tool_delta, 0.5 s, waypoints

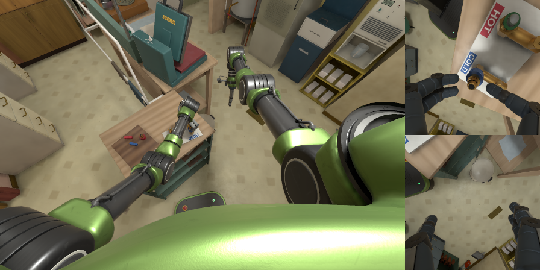R 163 753 649, -1 100 10, -3 -10 99, 126, tips 0 -75 146, 12 74 147, -12 74 147. L -79 856 472, 15 98 -14, -76 20 62, 43, tips 0 30 129, 12 -29 131, -12 -30 131. Base. Camera 956, 0 90 44, 100 0 0

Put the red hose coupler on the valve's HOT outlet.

R500500500 L632625473487496450501t500500500i500499500m500499500 B500500500
